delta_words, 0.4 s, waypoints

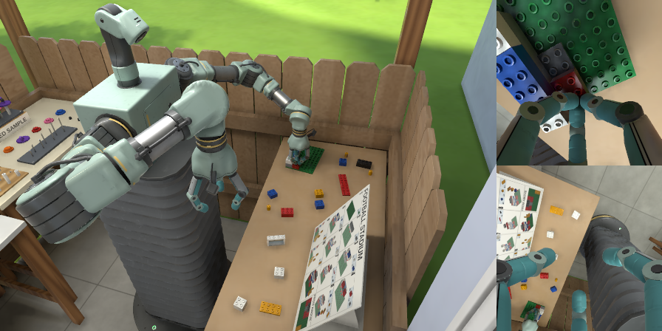R -89 533 533, 0 100 1, -89 0 45, 60, tips 0 -38 146, 33 19 147, -33 19 146. L 173 972 1189, -1 100 0, 92 1 -40, 1, tips 0 10 147, 9 -4 147, -4 -5 145. Base. Camera 1014, -3 64 77, 100 5 0

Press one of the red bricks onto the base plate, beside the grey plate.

R right 5 away 3 tipaway 0 open 1t500501500i501499500m500500500 L right 1 up 16 away 3 tipaway 0 open 11t500500500i500499500m481504507 B500500500
